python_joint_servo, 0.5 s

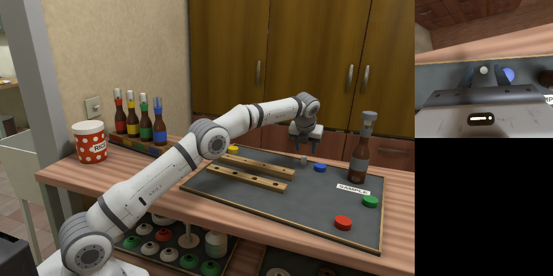R joints 37 55 35 15 67 -33, 736 -447 1203, 46 -6 -89, -12 -99 0, 48. Torso joints 590. Base. Camera -334 -500 1662, 85 37 -38, 39 -92 -1
arm.servo_j([0.649, 0.956, 0.604, 0.257, 1.167, -0.575])
arm.gripper.move(0.048)
torso.move(0.590)
base.move(0.000, 0.000, 0.000)

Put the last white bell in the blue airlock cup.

arm.servo_j([0.649, 0.940, 0.683, 0.263, 1.106, -0.591])
